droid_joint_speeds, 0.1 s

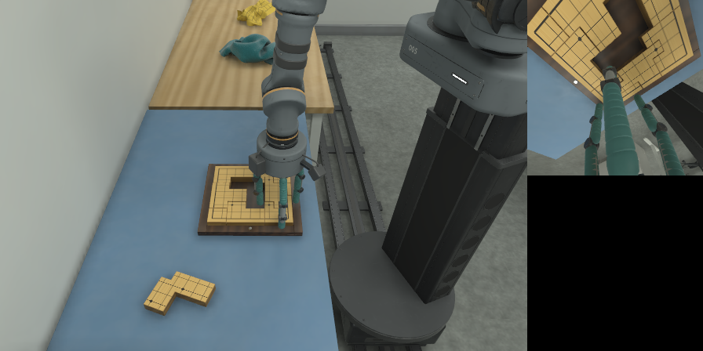R joints -61 84 73 101 -10 7 0, 448 -4 34, -1 -1 -100, -29 -96 2, 83. Torso joints 880. Base. Camera 713 562 694, -27 -69 -67, -93 37 1

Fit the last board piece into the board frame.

[0.07, -0.20, -0.17, -0.02, 0.12, 0.21, -0.01, 0.35, 0.000, 0.000, 0.000, 0.00]
